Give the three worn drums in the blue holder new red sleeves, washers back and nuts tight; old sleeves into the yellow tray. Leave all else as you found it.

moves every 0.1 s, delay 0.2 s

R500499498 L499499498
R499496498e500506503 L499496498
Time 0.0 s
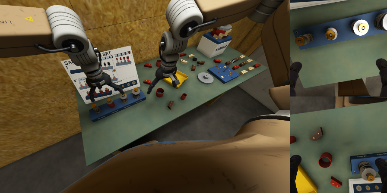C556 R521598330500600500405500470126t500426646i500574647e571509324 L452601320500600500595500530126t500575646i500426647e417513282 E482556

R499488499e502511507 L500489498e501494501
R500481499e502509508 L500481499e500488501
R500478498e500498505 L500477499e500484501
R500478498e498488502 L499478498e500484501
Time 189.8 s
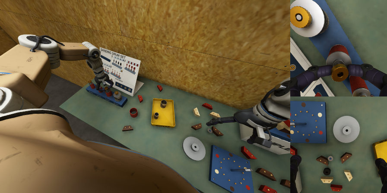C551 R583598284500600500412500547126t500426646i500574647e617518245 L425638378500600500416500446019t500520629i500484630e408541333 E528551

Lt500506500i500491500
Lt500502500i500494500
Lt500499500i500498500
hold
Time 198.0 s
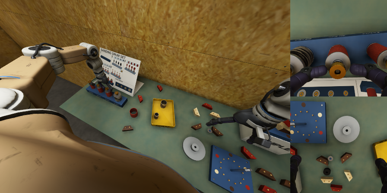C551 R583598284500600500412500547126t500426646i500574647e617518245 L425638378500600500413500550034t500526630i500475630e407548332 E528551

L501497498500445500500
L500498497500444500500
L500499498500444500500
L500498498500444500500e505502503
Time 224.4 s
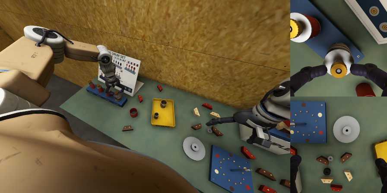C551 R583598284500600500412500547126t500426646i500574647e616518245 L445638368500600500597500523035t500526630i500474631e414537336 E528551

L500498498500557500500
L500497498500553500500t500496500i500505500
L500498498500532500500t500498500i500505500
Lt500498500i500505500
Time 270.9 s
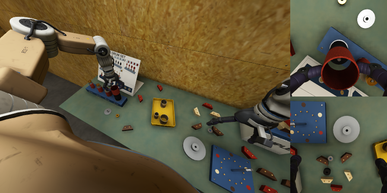C551 R583597284500600500412500547126t500426646i500574647e616518245 L446628369500600500402500482048t500535635i500470631e413531335 E528551

L501505498
L500505498
L500509499
L500514499
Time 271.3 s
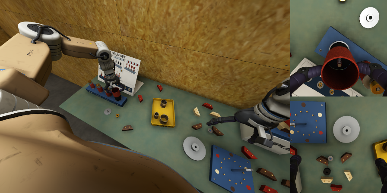C551 R583597284500600500412500547126t500426646i500574647e616518245 L446634369500600500402500482048t500535635i500470631e414534336 E528551

L500516498
L500519498
L500517498
L500514498
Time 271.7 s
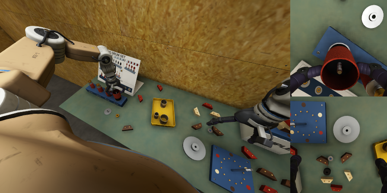C551 R583597284500600500412500547126t500426646i500574647e616518245 L446640369500600500402500482048t500534635i500470631e415538336 E528551

L500507499
hold
hold
hold
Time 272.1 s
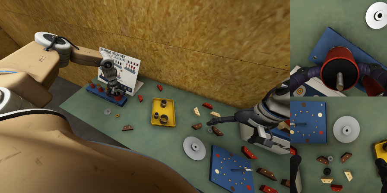C551 R583597284500600500412500547126t500426646i500574647e616518245 L446646369500600500402500482048t500534635i500470631e417541337 E528551

Lt500496499i500504499
Lt500500499i500501500
Lt500503503i500498500
L500499498t500504505i500496503
Lt500508510i500488514
Lt500507509i500489514
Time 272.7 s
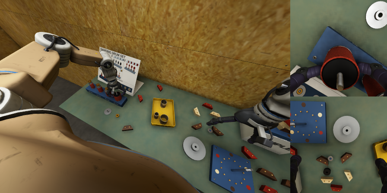C551 R583597284500600500412500547126t500426646i500574647e616518245 L446646369500600500402500482053t500537637i500468631e417541336 E528551

Lt500502503i500494508
Li500500502
Lt500498498
hold
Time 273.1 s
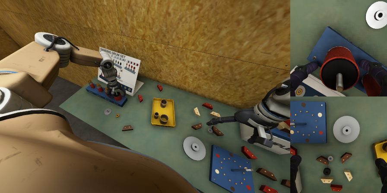C551 R583597284500600500412500547126t500426646i500574647e616518245 L446646369500600500402500482071t500544646i500456645e417541336 E528551

L500498499t500501500
hold
L500492498t500496493i500505493
L500482498t500496493
L501472499t500496493i500505493
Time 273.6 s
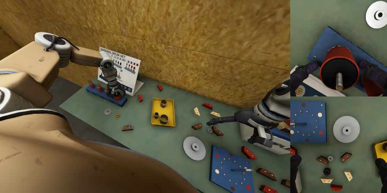C551 R583597284500600500412500547126t500426646i500574647e616518245 L446646369500600500402500482069t500542644i500457645e417541336 E528551

L501464498t500497498i500501500
L499464496t500498502i500505500
L495472491t500501501i500501497
L489483483t500500499i500500499
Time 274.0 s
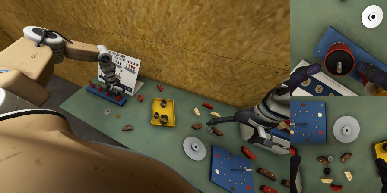C551 R583597284500600500412500547126t500426646i500574647e616518245 L446636369500600500402500482057t500537636i500463638e413536335 E528551

L482491474t500498500i500503499
L475497466t500500498i500499499
L472500460t500499499i500502499
L474506462t500496498i500505498
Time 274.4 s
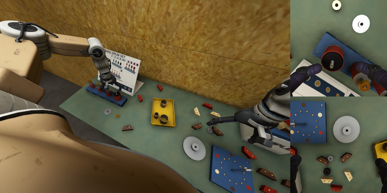C551 R583597284500600500412500547126t500426646i500574647e616518245 L442628364500600500402500482055t500537637i500465637e404532331 E528551

L479514469t500500499i500499500
L485525477i500497500
L492535487
L496539494
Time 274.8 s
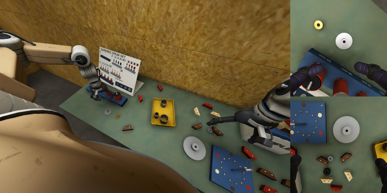C551 R583597284500600500412500547126t500426646i500574647e617518245 L430631348500600500402500482048t500534635i500468635e391535323 E528551

L498535497
L499528498e507517504
L500520498
L501511498
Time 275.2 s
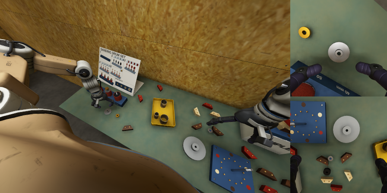C551 R583597284500600500412500547126t500426646i500574647e617518245 L428647344500600499402500482055t500536635i500465635e392541324 E528551

L501503499
hold
hold
hold
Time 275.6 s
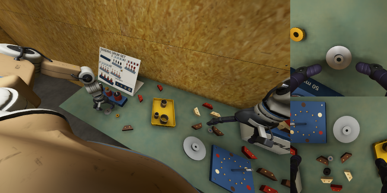C551 R583597284500600500412500547126t500426646i500574647e617517245 L428653344500600500402500482055t500536635i500465635e394545324 E528551

L500505498
L500513498
L500516499
L501515499
L500512499
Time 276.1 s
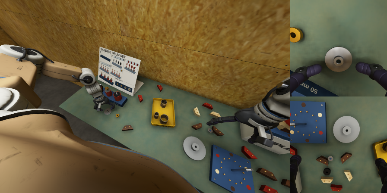C551 R583597284500600500412500547126t500426646i500574647e617518245 L428656344500600500402500482055t500536635i500465635e395546325 E528551

L501508499
L500504498
Lt500494496i500505496
hold
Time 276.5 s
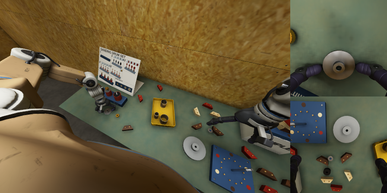C551 R583597284500600500412500547126t500426646i500574647e616518245 L427662344500600500402500482055t500536634i500465635e397549326 E528551

L500502499i500505497
Lt500501502i500502500
Lt500499502i500506499
hold
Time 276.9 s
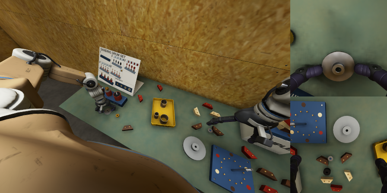C551 R583597284500600500412500547126t500426646i500574647e616518245 L427662344500600500402500482048t500532631i500467631e397550326 E528551

Lt500498501
Li500504500
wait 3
L500499499
L500497499
L500496499
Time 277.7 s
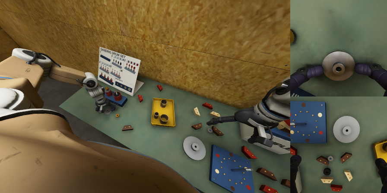C551 R583597284500600500412500547126t500426646i500574647e616518245 L427662344500600500402500482048t500533632i500468631e397550326 E528551

L500495498t500497499i500505498
L501492498t500496498
L501486499i500506497
L501478499t500495498i500507497
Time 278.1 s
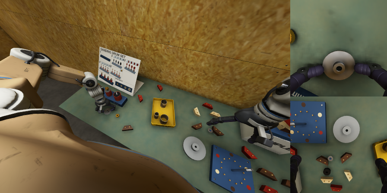C551 R583597284500600500412500547126t500426646i500574647e617517245 L427661344500600500402500482047t500533633i500469632e397549326 E528551

L500468498i500508497
L500457498t500494498i500509497
L500451499
L501449500t500493497i500510496
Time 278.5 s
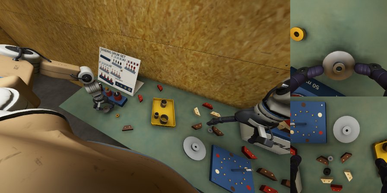C551 R583597284500600500412500547126t500426646i500574647e617517245 L427650344500600500402500482047t500533632i500469631e393545324 E528551

L503449503
L507451508t500491497i500512496e502483502
L514459518t500491495i500513496e515483512
L520469527e525484521
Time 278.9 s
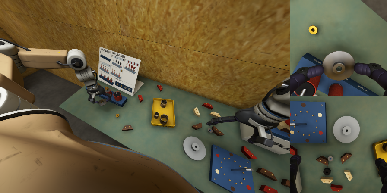C551 R583597284500600500412500547126t500426646i500574647e617518245 L428629346501600501402501482047t500533632i500469631e387538319 E528551

L524480534e534484525
L527489537e539487526
L524495534e537494522
L520498528e532497517
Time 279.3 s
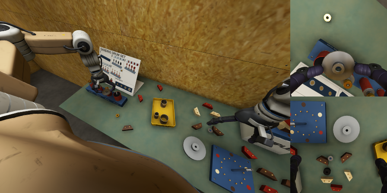C551 R583597284500600500412500547126t500426646i500574647e617517245 L437618358500600500402500482047t500532631i500468632e396531326 E528551

L515498521
L510498513
L505498505
L502498500
